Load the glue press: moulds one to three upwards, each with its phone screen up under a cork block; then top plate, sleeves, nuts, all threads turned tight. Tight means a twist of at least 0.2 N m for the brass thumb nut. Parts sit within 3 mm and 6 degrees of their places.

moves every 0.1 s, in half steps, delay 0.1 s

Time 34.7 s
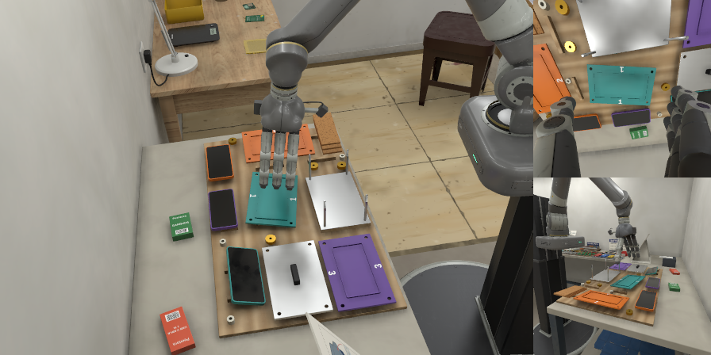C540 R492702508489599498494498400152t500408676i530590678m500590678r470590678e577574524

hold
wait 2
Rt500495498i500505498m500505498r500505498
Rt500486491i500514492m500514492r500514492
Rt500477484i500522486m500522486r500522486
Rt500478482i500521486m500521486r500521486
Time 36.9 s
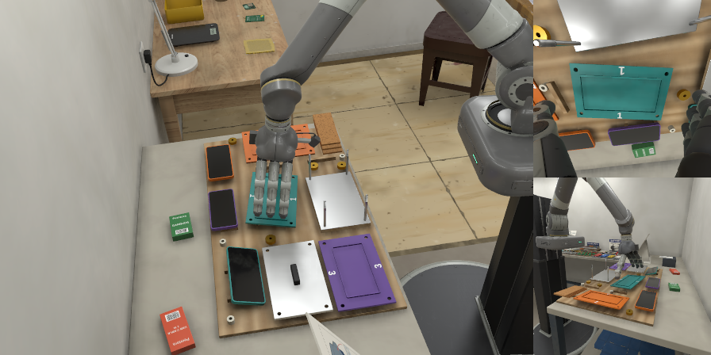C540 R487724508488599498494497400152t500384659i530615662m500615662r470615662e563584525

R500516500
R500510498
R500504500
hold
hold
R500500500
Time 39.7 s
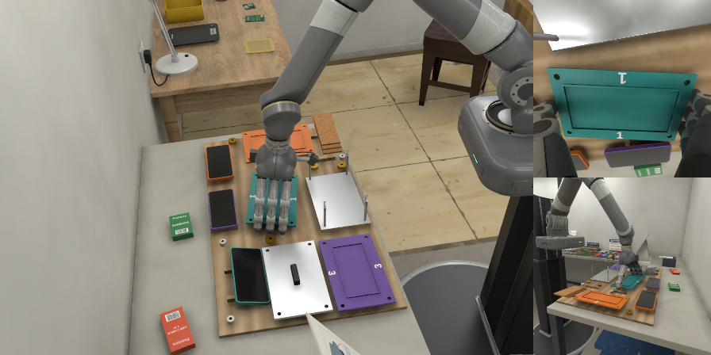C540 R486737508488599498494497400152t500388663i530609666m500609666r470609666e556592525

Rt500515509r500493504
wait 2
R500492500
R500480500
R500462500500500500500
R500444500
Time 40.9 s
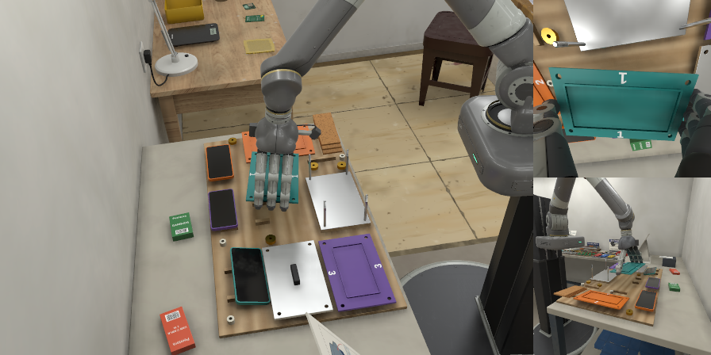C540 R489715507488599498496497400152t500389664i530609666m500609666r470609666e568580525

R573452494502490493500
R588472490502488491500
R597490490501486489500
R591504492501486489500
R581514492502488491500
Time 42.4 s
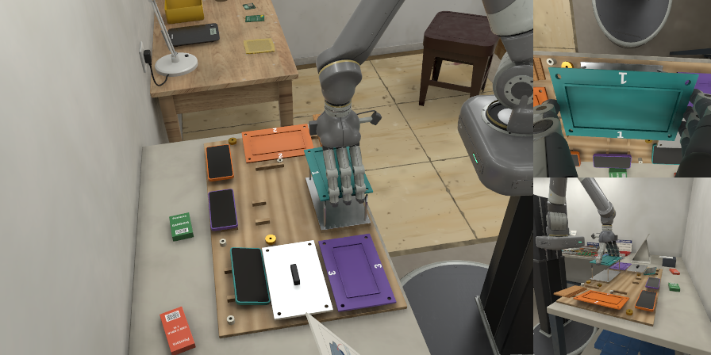C540 R527712504500600500514500401152t500389664i530609666m500609666r470609666e588567522

R500498500t500512507i500492505m500492505
hold
hold
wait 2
R500500500
R500502500502500501500
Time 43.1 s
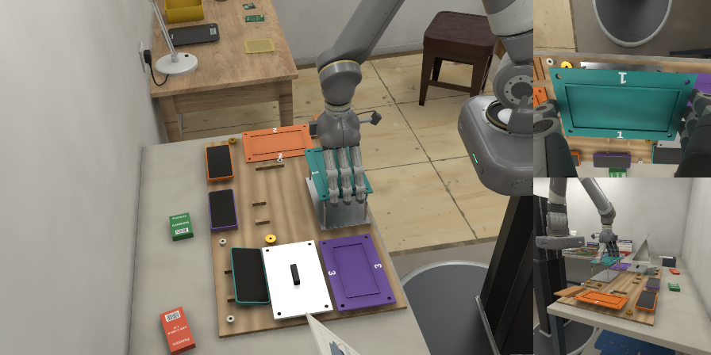C540 R526712504500600500514500401152t500389664i530608666m500608666r470608666e588567522

R500504502503500503500
R502504501501500504500
R502504501501500504500
R502506501
R500508500
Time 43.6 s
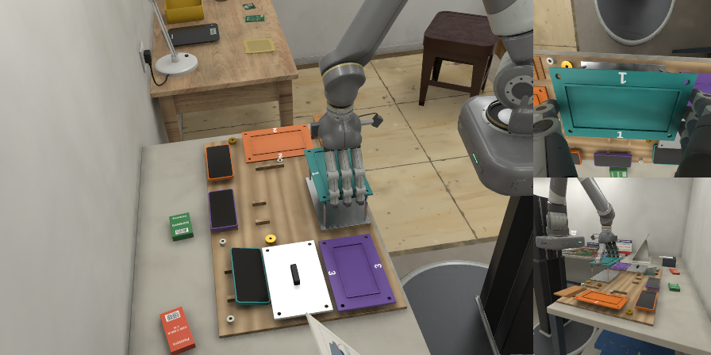C540 R527713504497600501514502401152t500389664i530608666m500608666r470608666e588567521

R500508500
R500510500
R500510500
R500510500
R500510500
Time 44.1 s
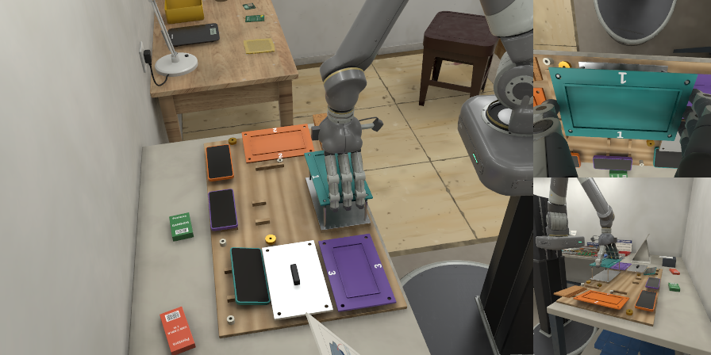C540 R527716504497600501514502401152t500389664i530608666m500608666r470608666e586568521

R500510500
R500510500
R500510500
R500510500
R500510500
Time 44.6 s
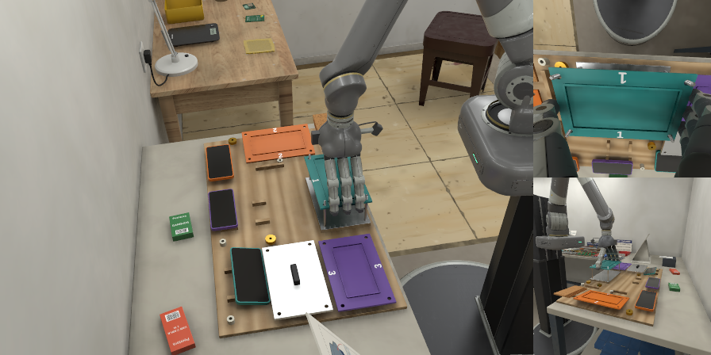C540 R527719504497600501514502401152t500389664i530608666m500608666r470608666e583570521

R500510500t500512507i500493504m500493504r500492504
R500498500
hold
hold
R500500500
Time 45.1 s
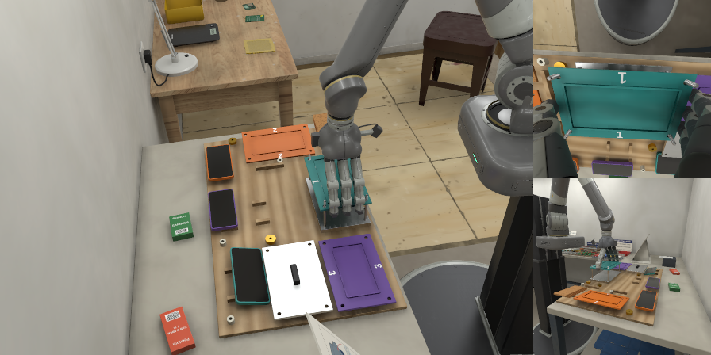C540 R527720504497600502514503401152t500388663i530608667m500608667r470608666e583570521

hold
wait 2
R502498500
R502496500
R502494500
R502494500500502500500
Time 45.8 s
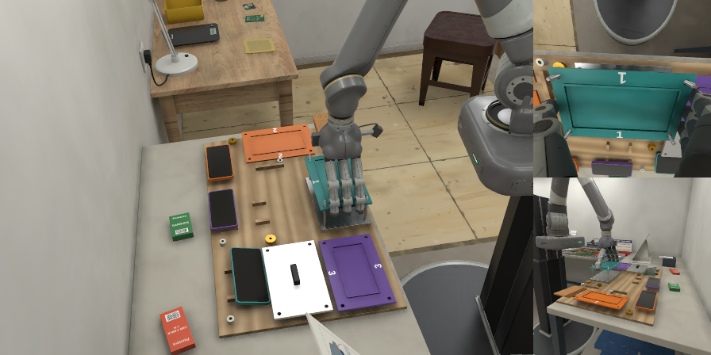C540 R527720504497600501514502401152t500388663i530608667m500608667r470608666e583570521

R500498500
R500504500
R500508500
R500508500t500513508i500495503m500494503r500494504
R502506500
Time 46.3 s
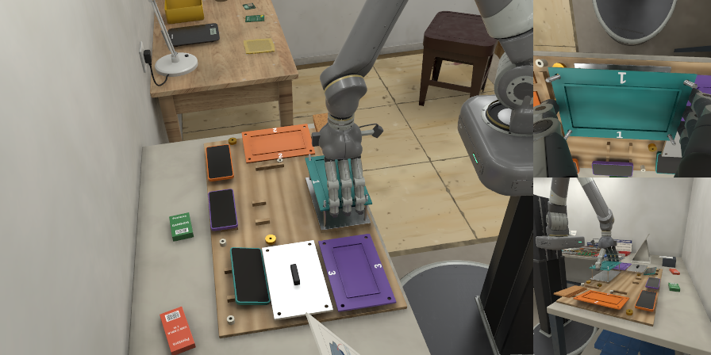C540 R527720504497600501513502401152t500388663i530608667m500608667r470608666e583570521

R502504500
R500502500
hold
hold
R500510500
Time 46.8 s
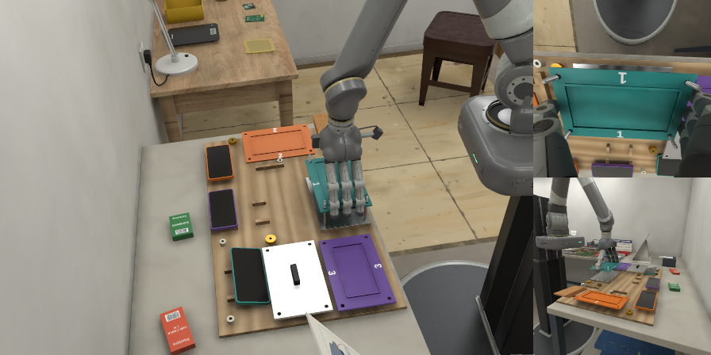C540 R527722504497600501513502401152t500389664i530608666m500608666r470608666e582571521

R500522500
R500532500
R500538500
R500536500500498502500
R500530500
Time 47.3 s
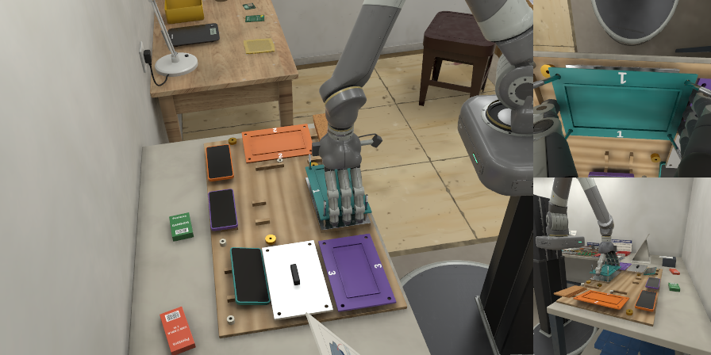C540 R527728504497600501513502401152t500389664i530608666m500608666r470608666e576574521

R500520500
R500514502
R500510500
R500508500
R500506500
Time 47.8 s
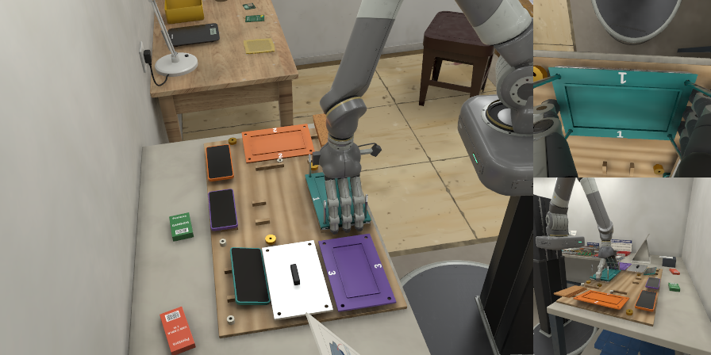C540 R527734504496600502514502401152t500389664i530608666m500608666r470608666e571577520

R500504500
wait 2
R500500502t500509506i500495503m500495503r500495503
Rt500503502i500498501m500498501r500498501
Rt500499499i500501499m500501499r500501499
Rt500498498i500502498m500502498r500502498
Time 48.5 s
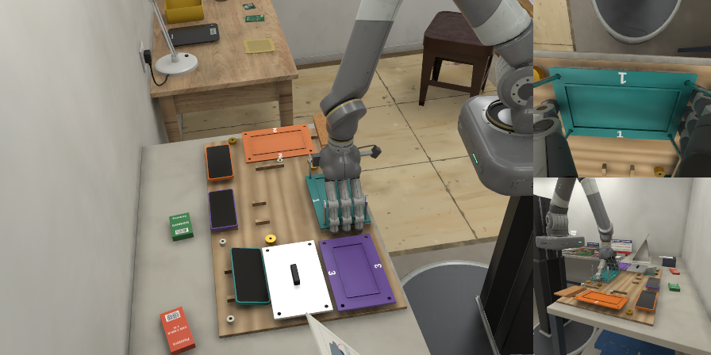C540 R527736504496600502514502401152t500388664i530609666m500609666r470609666e570578520

Rt500497497i500503497m500504497r500503497
Rt500496496i500505497m500505497r500505497
Rt500496496
Rt500498498m500502499
hold
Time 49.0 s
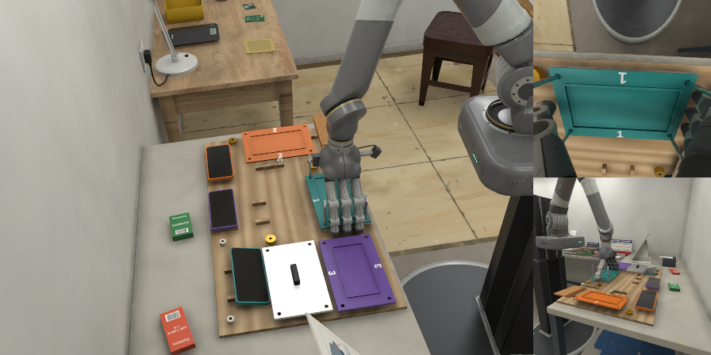C540 R527736504496600502514502401152t500384659i530615662m500614662r470615662e570578520

hold
R500490500
R500478500i500499500
R502462500
R500448500t500504504i500496502m500496503r500496502
R500436500t500512510i500489508m500488509r500488508
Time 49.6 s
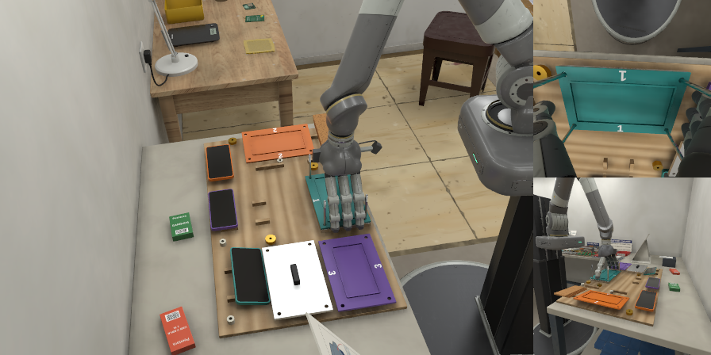C540 R527731504496600502514502401152t500384659i530614663m500614662r470615662e574575520

R500430500500502498500t500513510i500488509r500488508
R497434497500506498500t500514510i500488509m500489507r500489508
R494442491500512498500t500507505i500489507m500493505r500489508
R485448483499524496500t500505504i500494504m500494504r500496503
R478456477499536496500t500505503i500496502m500495503r500495503
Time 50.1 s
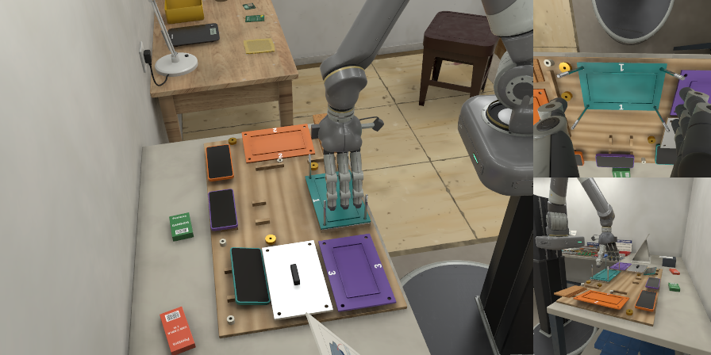C540 R526713503496600502509502400152t500398670i530599673m500601672r470601672e588567520

R472466470499546494500t500506503i500498501r500497501
R468474465499552494500t500503502
R466482465499556494500
R466488463497558495500
R466492463495558495500t500501500
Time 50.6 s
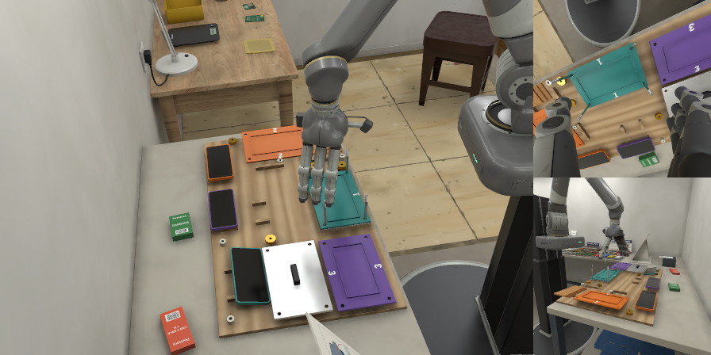C540 R519704495502600501465502406152t500402673i530595675m500596675r470595675e587567516

R466496463495556497500m500499501
R468498463495556497500
R468500465495558497500
R466502465496558499500
R466506465494556500500
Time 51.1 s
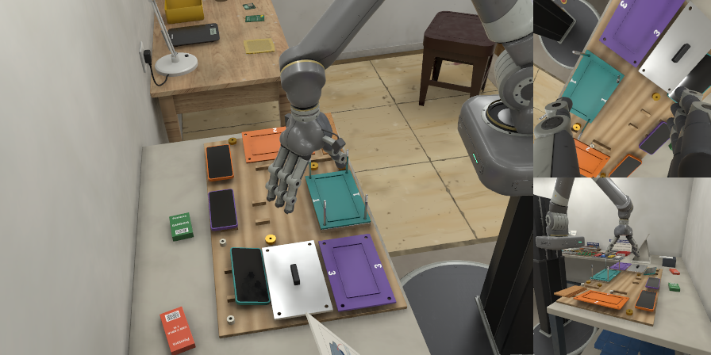C540 R509703485505600495420501440152t500403673i530595675m500595676r470595675e579571512

R468506463494556500500
R468508463494558500500
R468510463494558501500
R470512464494556501500
R468510465495556503500
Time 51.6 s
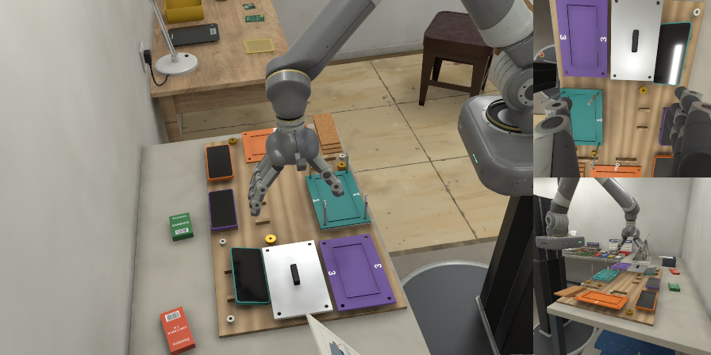C540 R500705474501599488400500492152t500403673i530595675m500595676r470595675e573575507

R468512465495558503500
R470514462495558503500
R468516463495558505500
R470516462495556505500
R470518462495556505500
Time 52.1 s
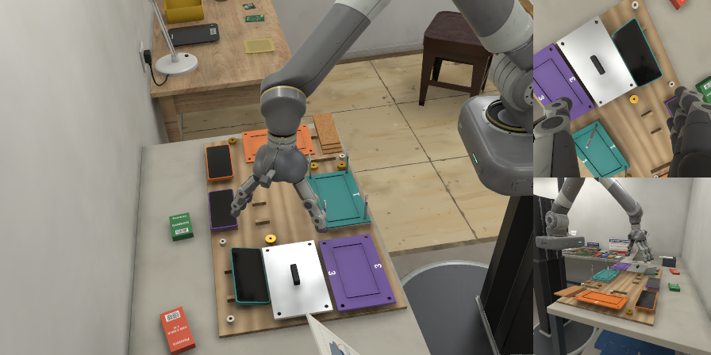C540 R491709464491599486411498546152t500403673i530595675m500595676r470595675e569578498

R470518462495556505500
R470520462498556507500
R470524462498556507500
R470524462498554507500
R473524468500548506500
